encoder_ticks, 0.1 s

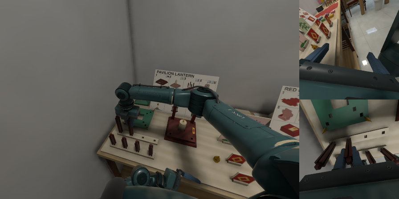R joints 76 12 -85 74 76 -88 93, 509 -18 128, 0 0 -100, -52 -86 0, 18. L joints 13 7 -65 97 73 -59 77, 163 -195 58, -44 -81 -39, -60 58 -55, 110. Torso joints 430. Base. Camera 113 -22 590, 76 -20 -62, -26 -97 0
2913,2183,1076,2886,2917,1052,3101,18,2196,2124,1305,3154,2878,1381,2926,110,430,0,0,2048

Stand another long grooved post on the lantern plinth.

2932,2200,1092,2916,2931,1025,3110,0,2196,2124,1305,3154,2877,1381,2926,110,430,0,0,2048
